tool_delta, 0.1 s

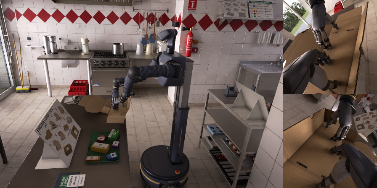R -219 843 1788, -1 100 -1, -2 -1 -100, 96, tips 15 -12 123, 21 106 124, 3 107 125, -13 107 122, -28 104 102. L -172 843 1644, -1 100 0, 70 0 -71, 61, tips 15 -9 124, 21 -84 125, 4 -85 125, -13 -86 122, -27 -88 109. Base. Camera 1740, 1 38 93, 100 -3 0

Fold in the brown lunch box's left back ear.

R502497507504501496492t501500500i500500500m501492502r500500500l500500500 L506505509499500496503t501501501i500498500m499498501r500501500
